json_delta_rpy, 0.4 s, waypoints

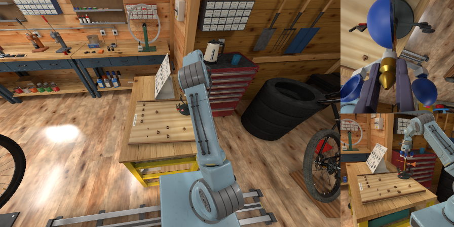R 678 -47 241, 0 0 -100, 58 -81 0, 21. Base. Camera 18 175 710, 67 -8 -74, -11 -99 0

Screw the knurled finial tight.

{"arm": {"position": {"x": -1.3, "y": -0.5, "z": 0.0}, "rotation": {"roll": -0.1, "pitch": 0.0, "yaw": -16.8}, "grip": 0.00}, "base": {"forward": 0.0, "left": -0.2, "turn_left": 0.0}}
